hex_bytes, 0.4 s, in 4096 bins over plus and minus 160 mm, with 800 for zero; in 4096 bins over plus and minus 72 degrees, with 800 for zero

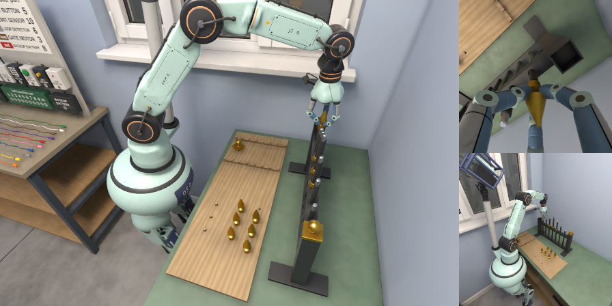R 282 486 682, 6 100 1, 100 -6 4, 12, tips 0 -14 145, 12 7 146, -12 7 146. Base. Camera 787, -3 67 74, 100 5 0

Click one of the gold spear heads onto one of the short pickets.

8007F9845800800800FF98007D981384C82C8387B482D832800800800
